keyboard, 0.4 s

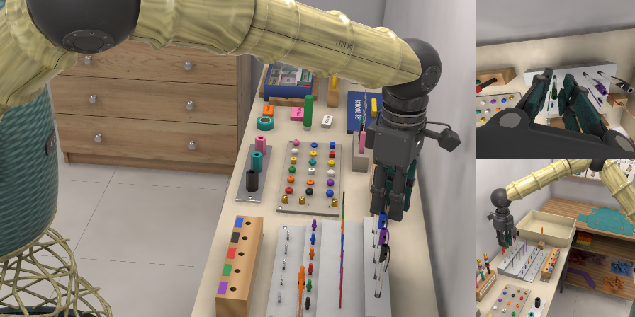R 242 606 859, 0 100 0, -52 0 -85, 22. Camera 744, 0 52 85, 100 0 0

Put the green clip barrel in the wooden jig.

> f4 s1
